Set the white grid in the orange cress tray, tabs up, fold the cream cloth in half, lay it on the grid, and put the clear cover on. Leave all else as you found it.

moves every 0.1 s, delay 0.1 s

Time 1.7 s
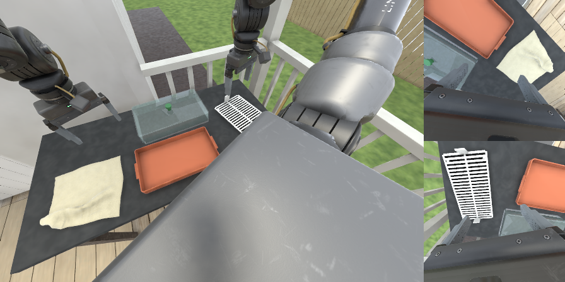C557 R523587369500600500432500427110e580498354 L413587316500600500432500426110e417489254

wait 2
R501500501
R502500502500500501500
R504501504499500503500
R505501505499500504500e513507497
R507502507498500504500e514507496
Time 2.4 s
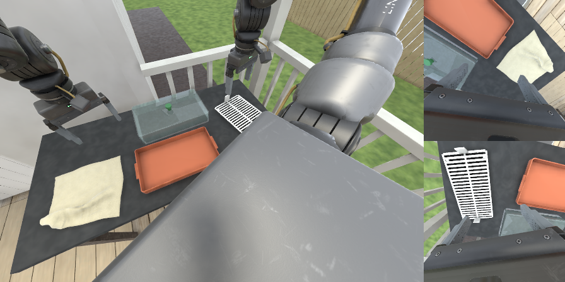C557 R524587370498600499432498427110e584501353 L413587316500600500432500426110e417489254

R508503509498500505500e516510496
R508505509498499506500e519516497
R509507510498499508500e522518495
R509509510498498509500
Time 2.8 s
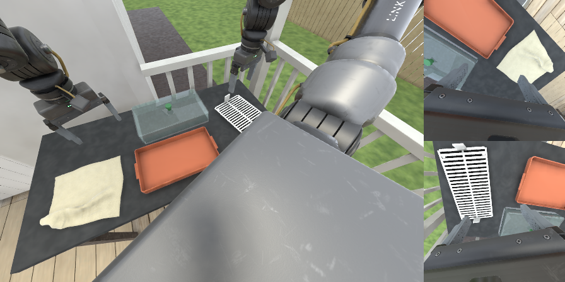C557 R527589374490599496433491426110e591506352 L413587316500600500432500426110e417489254

R508511511498497509500
R506514511498496510500
R504518511497495511500
R501520510497494511500
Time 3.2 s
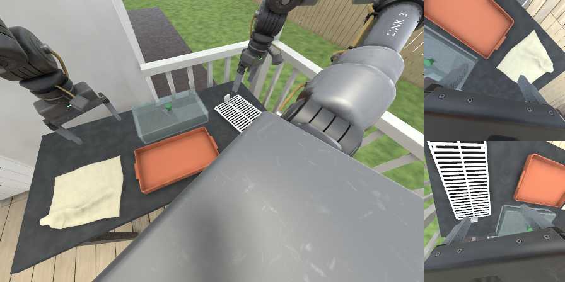C557 R530594378477597492438479424110e599518351 L413587316500600500432500426110e417489254

R498523509498492512500e511536503
R493525508499491512500e509540505
R488527508499489513500e504542508
R483528507500488512500e499539510
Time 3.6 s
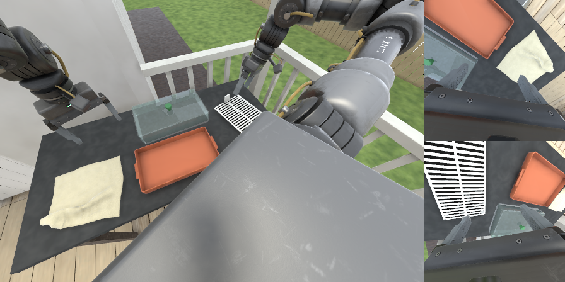C557 R529603382462591486452467419110e603533353 L413587316500600500432500426110e417489254

R478528506501486512500e492540513
R472527505502484512500e485537515
R468526505503483512500
R465524504504482510500e476530519
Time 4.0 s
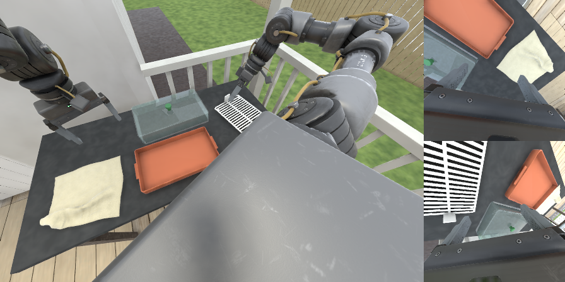C557 R519614384451584477476462411110e598548359 L413587316500600500432500426110e417489254

R463521504506481509500e472524521
R460517506508479509500e467517521
R460513507509479508500e464511522
R461509507510479506500e462505520
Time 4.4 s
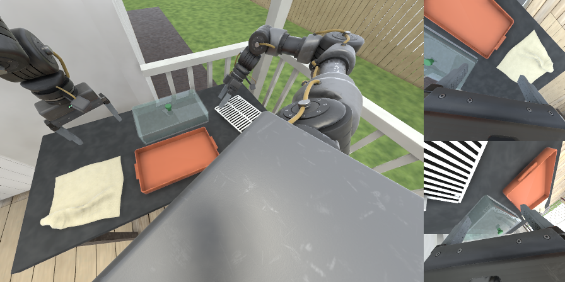C557 R504623386447579470506468405110e585556367 L413587316500600500432500426110e417489254

R463506509512479505500e461498520
R468503512513480504500e463492518
R480501516514481500500e466487515
R499501521515485494500e475483511
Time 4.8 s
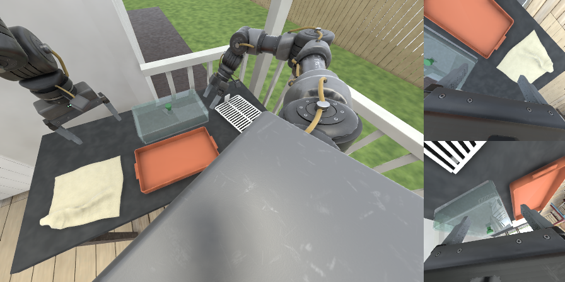C557 R491625390451581468535485408110e570554374 L413587316500600500432500426110e417488254

R517501526515488490500e483480507
R527499528514491487500e487478505
R531496529513492487500e490477503
R531493528513493487500e490479501
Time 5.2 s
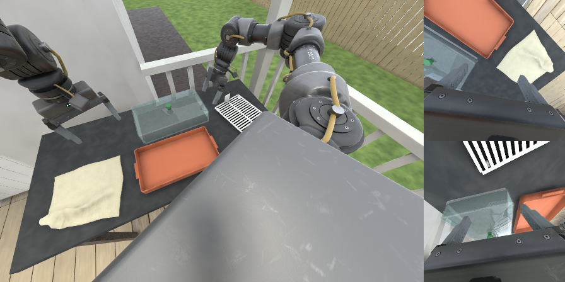C557 R497624401467592478549497413110e564545376 L413586317500600500432500426110e417488254

R532491526511493487500e493481501
R530488524510494488500e494481500
R529487522509495489500e495480499
R527486519508496490500
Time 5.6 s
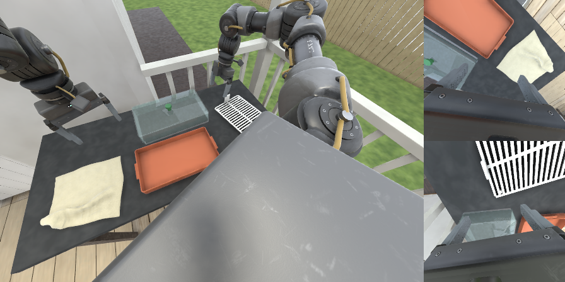C557 R509621411485598490557501418110e562538376 L413587316500600500432500426110e417489254

R523486516506496491500
R520488513505497492500
R516490510504498494500e497488499
R513492507503499495500
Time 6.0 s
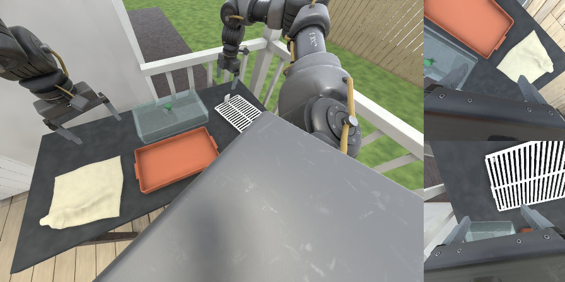C557 R518615418496600498561501421110e561533376 L413587316500600500432500426110e417488254

R508494505502499497500
hold
R501499501
hold
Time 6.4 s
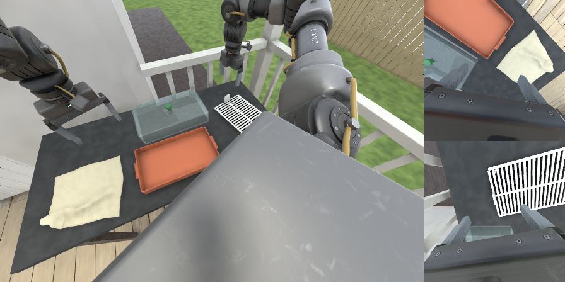C557 R521614419500600500562500421110e561531375 L413587316500600500432500426110e417489254

hold
hold
R500500499500500500489 L497501495500496500500
R500502499500500500477 L493502491500491500500
R499503500 L487504483500484500500
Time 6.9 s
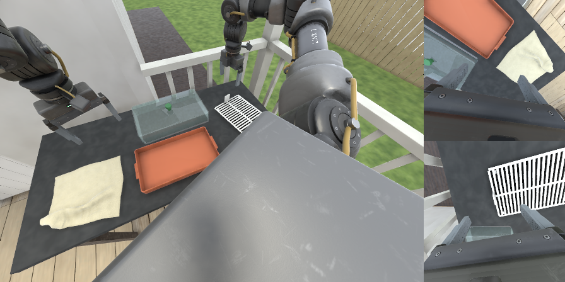C557 R521614419500600500562500421106e561532375 L412587315500600500435500424110e415488253

R499504500500500500478 L481506476500477500500
R499506499 L475508469500469500500e463503478
R500507499500500500489 L472509466500465500500e454509474
R500507499 L471509463500463500500e449515470
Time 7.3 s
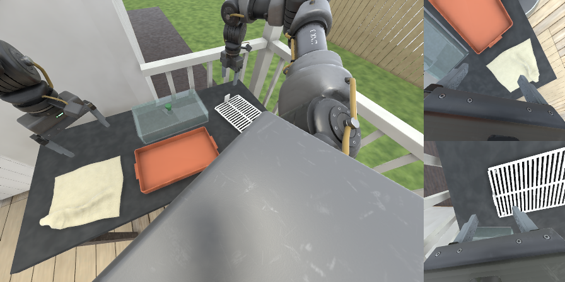C557 R521616419500600500562500421070e561533376 L404590306500600500464500407110e402489245

R500507500500500500488 L471510463500462500500e453517469
R500507500 L471510463500462500500e458516468
R500507500500500500489 L471509464500463500500e461518467
R500508499 L471509463500463500500e465517466
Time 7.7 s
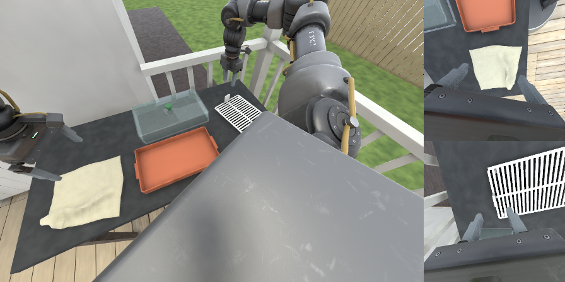C557 R521619420500600500562500422047e561534376 L393593291500600500516500401110e385496232

R500508499500500500493 L471510463499463500500
R500507499 L471510463499463500500
R500507500 L471509464500463500500
R500507500 L471509463500462500500e477516462
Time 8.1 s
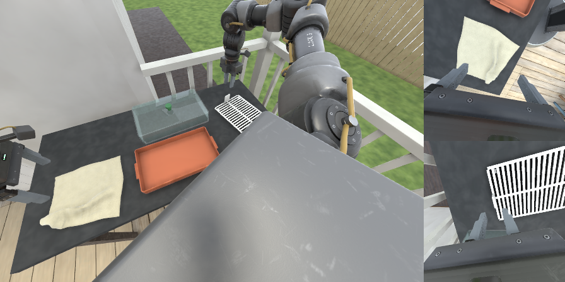C557 R521622419500600500562500422034e561535376 L381597277500600500562500422110e374501218

R500507500 L471509464500463500500e477521462
R500507499 L471510463500462500500
R500507500 L471510464500463500500
R500507500 L471510463499463500500
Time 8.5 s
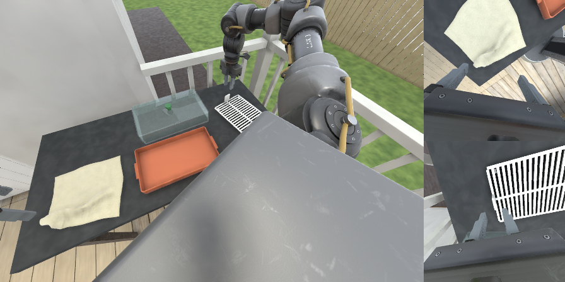C557 R521625419500600500562500422034e560537376 L370601262500600501593500464110e366509202

R500507500 L473509465499464500500
R500507500 L474508467500466500500
R500506500 L478507472500471500500
R500504500 L484505479500479500500e498505482
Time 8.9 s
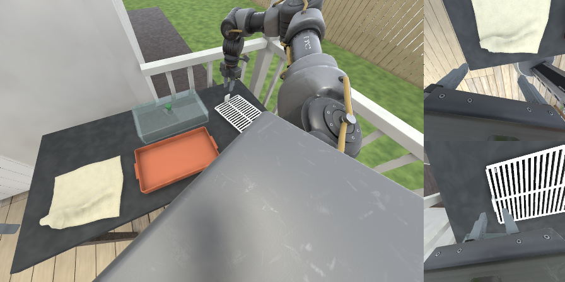C557 R521628419500600500562500422034e560538377 L359605248500600500599499511110e362514189

R500502500 L490503487500487501500
L495501495500494501500
R501501500
L500500500
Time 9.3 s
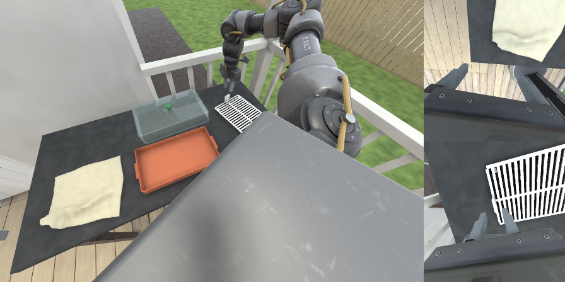C557 R521629419500600500562500422034e560538377 L355606244500600500596500528110e362515186

hold
hold
R500503500
R500508500
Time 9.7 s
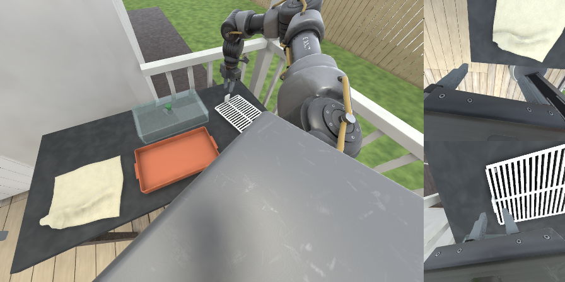C557 R521629419500600500562500422034e560539377 L355606244500600500596500528110e362515187

R500514500500500499500
R501519500
R501522500
R501522500
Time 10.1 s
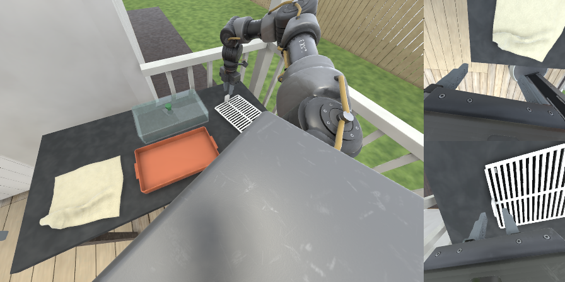C557 R522636419501600500562499422034e558542377 L355606244500600500596500528110e362515187

R500519500
R500516500
R500511499
R500507500
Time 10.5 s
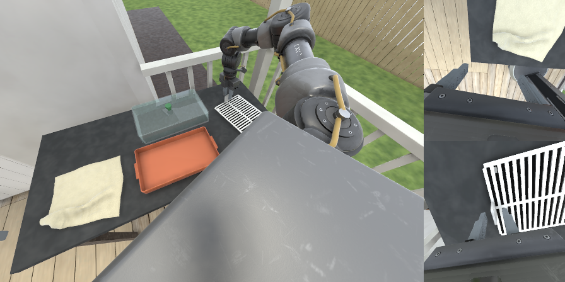C557 R521643419501600500562499422034e557545378 L355606244500600500596500528110e362515187

hold
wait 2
R500500499500500500466
hold
hold
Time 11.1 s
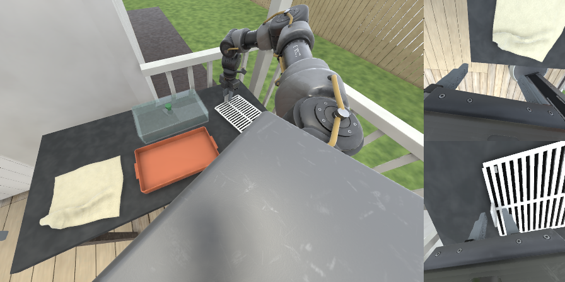C557 R522643419501600500562499422034e557546378 L355606244500600500596500528110e362515187

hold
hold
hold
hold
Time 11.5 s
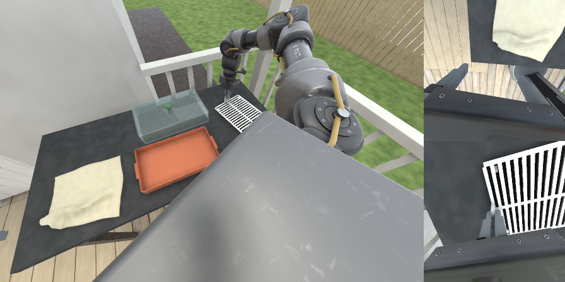C557 R521643419500600500562500422005e557546378 L355606244500600500596500528110e362515187

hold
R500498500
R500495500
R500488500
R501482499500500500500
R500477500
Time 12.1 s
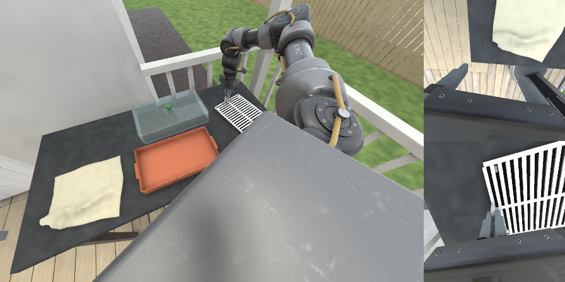C557 R522641419500600500562500422005e558544377 L355606244500600500596500528110e362515186

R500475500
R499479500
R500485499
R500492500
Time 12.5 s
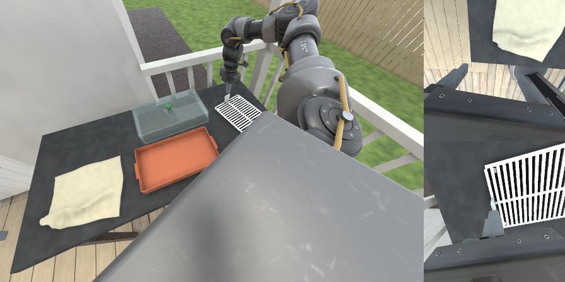C557 R521632419500600500562500422000e560540377 L355606244500600500596500528110e362515187

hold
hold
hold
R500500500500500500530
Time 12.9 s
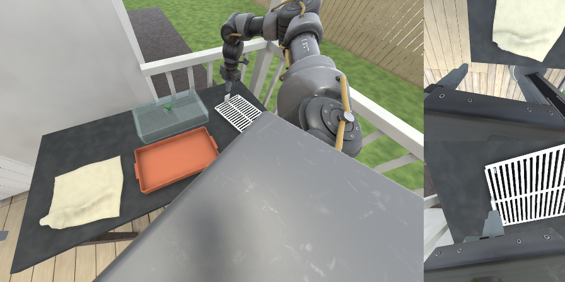C557 R522631419500600500562500422000e560540377 L355606244500600500596500528110e362515187

hold
hold
hold
hold
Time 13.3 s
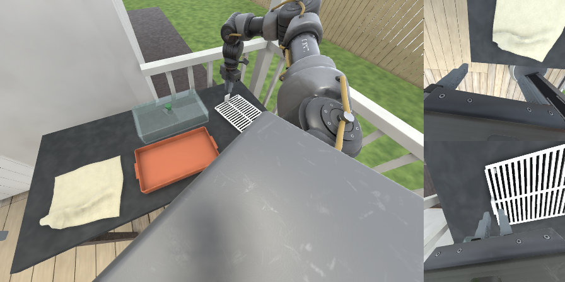C557 R522631419500600500562500422030e560540377 L355606244500600500596500528110e362515187

hold
R500501500
R500504500
R500509500
R500515501
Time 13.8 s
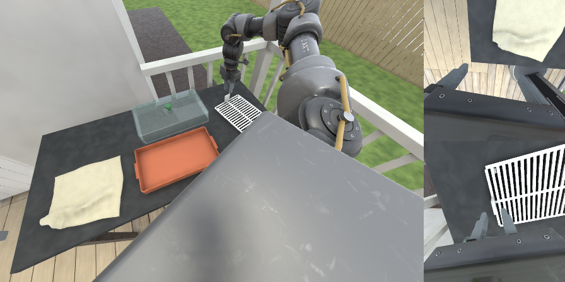C557 R521632419500600500562500422030e559541377 L355606244500600500596500528110e362515187

R500520501
R500522501
R500521500
R500519500
